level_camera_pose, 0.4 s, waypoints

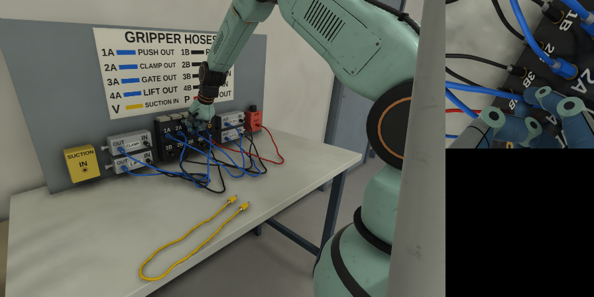R -107 282 878, -29 89 35, -56 -46 69, 19, tips 0 28 99, 9 9 148, -9 9 148. Base. Camera 413, 0 37 93, 100 1 0
R473571469471589535444454569019t500500500i500500500m500500500 B500500500

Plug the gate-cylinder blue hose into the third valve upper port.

R473571469471589535444455569031t500500501i505508499m495509499
